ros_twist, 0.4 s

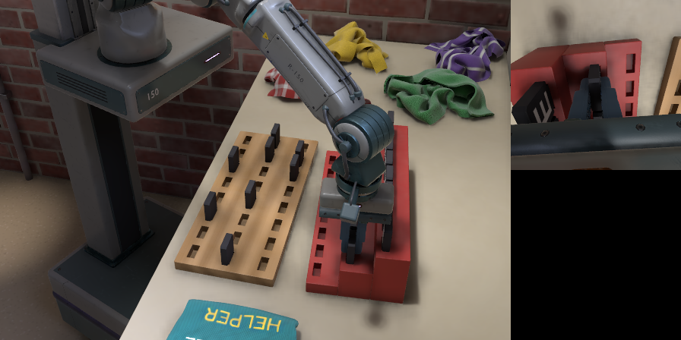R 706 -164 93, 0 0 -100, -90 -43 0, 11. Base. Camera 1021 -840 821, -48 63 -61, 81 59 -3

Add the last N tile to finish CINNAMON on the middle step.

twist: {linear: {x: 0.000, y: 0.000, z: -0.004}, angular: {x: 0.00, y: 0.00, z: 0.00}}
gripper: {position: 0.030}
cmd_vel: {linear: {x: 0.000, y: 0.000}, angular: {z: 0.000}}
